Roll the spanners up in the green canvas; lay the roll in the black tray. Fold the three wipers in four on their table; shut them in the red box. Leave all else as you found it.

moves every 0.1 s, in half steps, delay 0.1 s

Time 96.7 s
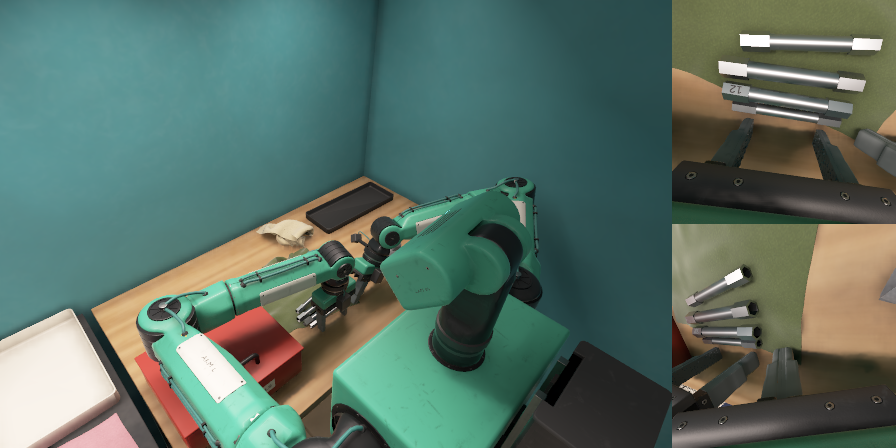C537 R523707435463587466563550559000e632643475 L509707419500600500574500568068e431650367

L479498521500510500500
L478498523500510500500
L478498523502510501500
L478498523502510501500
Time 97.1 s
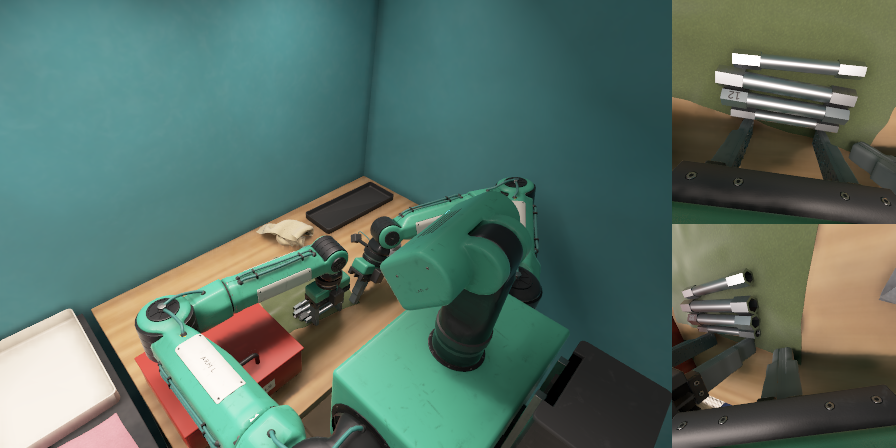C537 R523707435463587466563550559000e632643475 L505708424500600500579500562068e431650367

L476498522500508500500
L476498522500508500500
L476498522500506500500e498492499
L479498521501506498500
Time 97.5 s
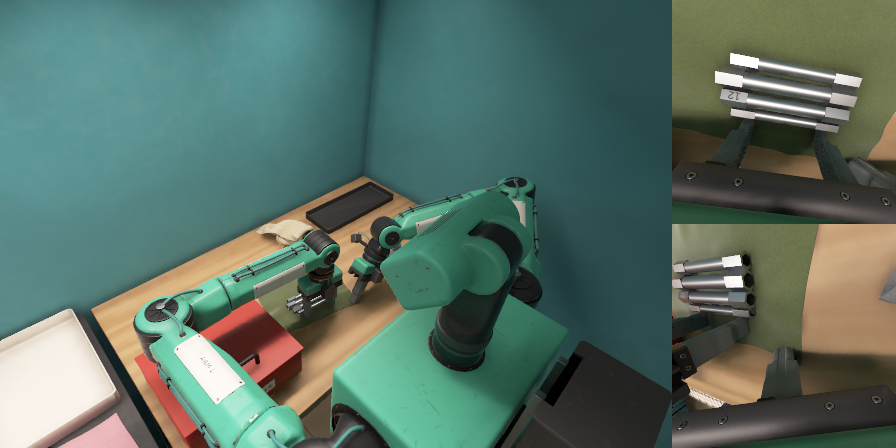C537 R523707435463587466563550559000e632643475 L500708429500600500582500557068e431649367

L479498521502506501500
L476498522502506501500
L477498520500506500500
L478498518500506500500
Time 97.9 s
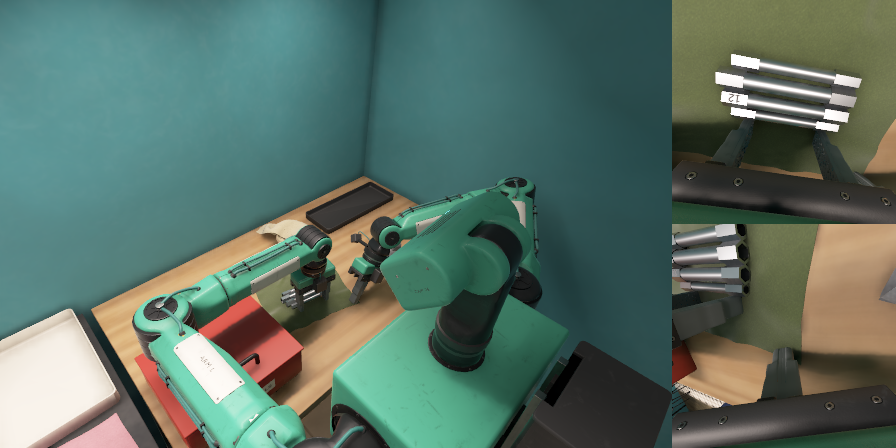C537 R523707435463587466563550559000e632643475 L495707434500600500585500553068e430649366

L481498515
L486498511500504500500
L490498506
hold
